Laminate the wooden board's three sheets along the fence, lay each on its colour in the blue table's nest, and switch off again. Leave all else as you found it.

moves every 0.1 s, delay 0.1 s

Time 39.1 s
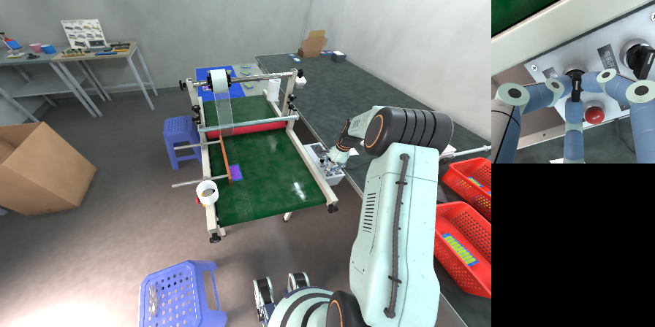C550 R607664380500600500572500569012t500492646i513508645m484510645e579553314 E493550

R500500500500533500500t500514492i487491492m513488491
R500500500500526500500t500515491i486490491m514487490
R500500500500515500500i485489491m515486490
Rt500516490i485488490m516486489
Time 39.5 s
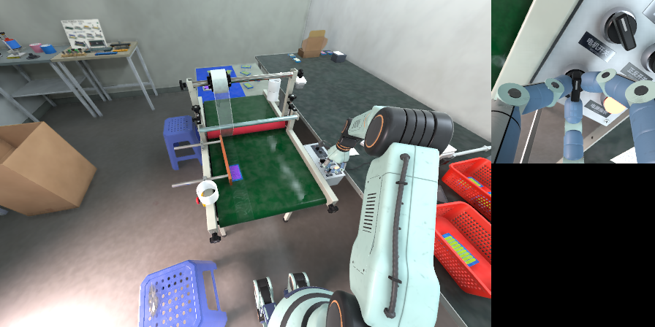C550 R607664380499600500597500526012t500492646i513508645m484509645e579553313 E493550

Rt500517489i484487489
Rt500518489m518486488
R501500499500502499500t500519488i483486488m519485487
R501500499500511499500t500520487i482485487m519484486
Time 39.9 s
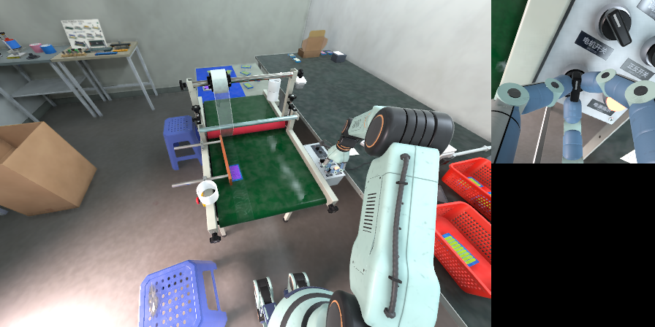C550 R607664380499600500598501522012t500492646i513508645m484508645e579553313 E493550

R500500500499520500500i481485486m520484485
R500500500499515500500t500522486i480484485m521483485
Rt500522485i480483484m522483484
Rt500523484i478483483m522483483
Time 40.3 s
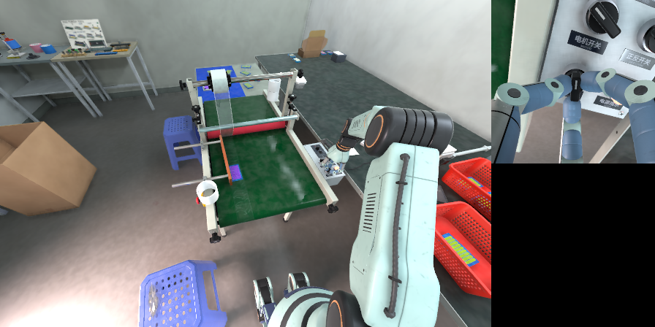C550 R607664380499600500600501502012t500491646i514507645m484508645e579553313 E493550

Rt500524483m523482482
R501498499t500519488i482486488m518486488
R501488499t500507497i494495497m507495497
R500475500t500499500i501501500m499501500
R500465504501499499500t500496500i504502500m496504500
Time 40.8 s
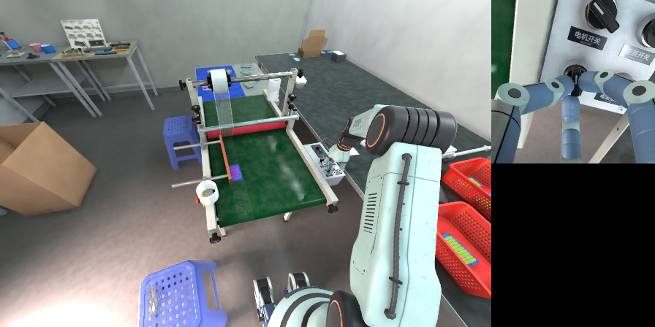C550 R607661380500600500600500501004t500495644i511506644m488504643e578552313 E493550

R500468507501495498500t500480502i513508502m486509503
R501478516502487497500t500473502i522513502m478514503
R501490525504479495500t500469501i529518501m471518502
R502499529505476494500t500469501i525515501m475516501
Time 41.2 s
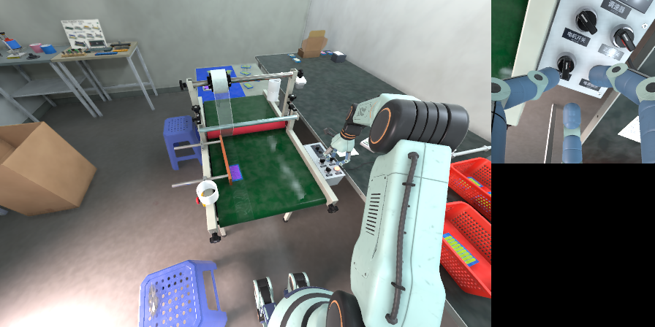C550 R607650385503600503599496515044t500472647i526515646m472515647e577548311 E493550

R502501531505475494500t500479500i515509500m486509500
R502502531506474493500m495503499
R502502530506475493500
R502502530506475494500i501501500
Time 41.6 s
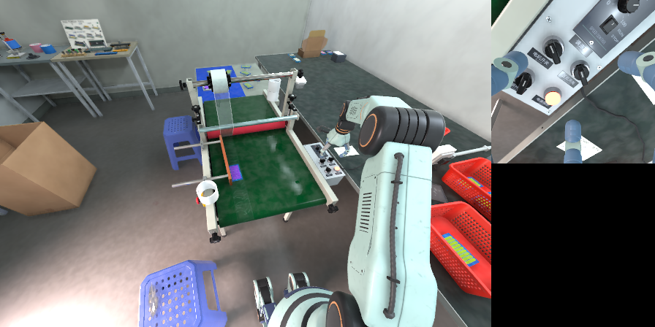C550 R608650399510599514585485551091t500447647i546526647m453527647e576553314 E493550

R503501531506475494500
R503502530506475493500
R502502530506475493500
R502502531506474494500
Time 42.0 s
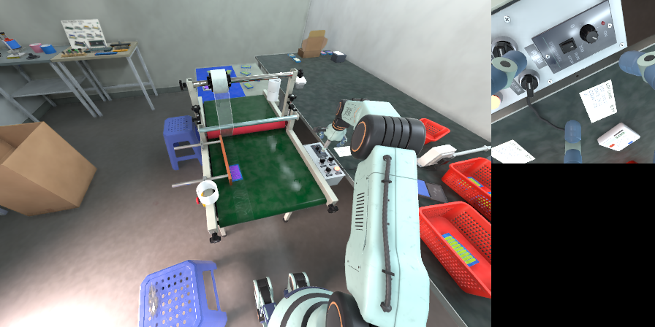C550 R609651413512596526558472577091t500446647i546527647m453527646e576560318 E493550

R503503530505475494500
R503507526505479495500
R501513521504483496500
R501519512503490497500
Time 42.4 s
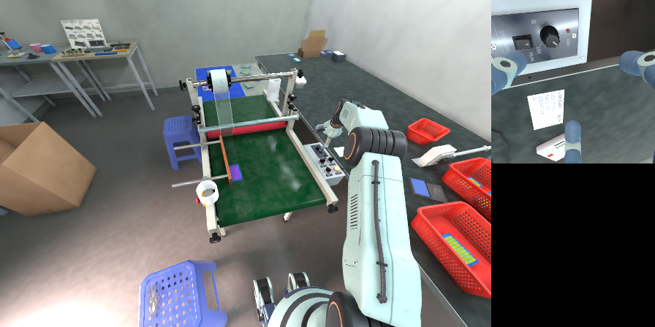C550 R610652424509593535529464589091t500446647i546527647m453527646e578572322 E493550

R500522505
R500517502
R500513501
R500511501500500500500
